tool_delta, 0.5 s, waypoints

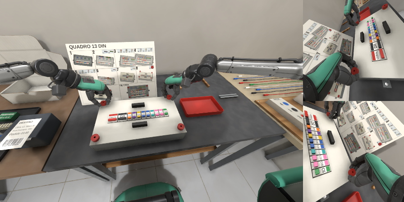R 98 348 372, 0 100 0, -76 0 65, 19, tips 15 29 125, 25 63 125, 6 64 125, -10 43 56, -22 42 51. L -219 349 324, 0 100 -1, -83 0 -56, 19, tips 16 -30 125, 24 -63 126, 6 -64 126, -10 -42 56, -22 -42 51. Base. Head -9 38. Camera 426, 2 72 70, 100 -2 0

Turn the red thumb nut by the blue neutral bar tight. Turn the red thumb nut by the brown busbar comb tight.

R499500500500500603485t501516496i498493497m500493497r500500500l501499501 L501499500500500610486t501483495i499505499m500508497r500501501l501501501 B500500500 E500500
